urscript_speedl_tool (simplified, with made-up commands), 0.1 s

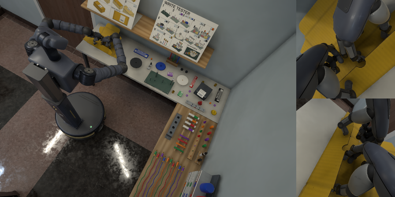R -225 1507 1228, 0 100 1, -84 -1 55, 58, tips 15 11 124, 24 83 126, 6 83 125, -10 41 66, -22 39 59. L -305 1499 1260, -5 100 -5, -66 -7 -75, 27, tips 17 -18 106, 16 -77 107, 6 -44 74, -10 -40 66, -22 -39 60. Base. Camera 2324, 11 90 41, 99 -12 0

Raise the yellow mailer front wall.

right: speedl(in_tool([0.000, 0.000, 0.000, 0.00, 0.00, 0.00]), a=5)
right: rq_move(101)
right: set_thumb([0.000, 0.000, 0.000])
right: set_index([0.000, 0.000, 0.000])
right: set_middle([0.000, 0.000, 0.000])
right: set_ring([0.000, 0.000, 0.000])
right: set_little([0.000, 0.000, 0.000])
left: speedl(in_tool([0.021, 0.082, -0.046, 0.63, 0.02, -0.04]), a=5)
left: rq_move(169)
left: set_thumb([-0.010, 0.029, 0.035])
left: set_index([-0.005, -0.021, 0.035])
left: set_middle([0.000, 0.000, 0.000])
left: set_ring([0.000, 0.000, 0.000])
left: set_little([0.000, 0.000, 0.000])
set_base([0.000, 0.000, 0.00])
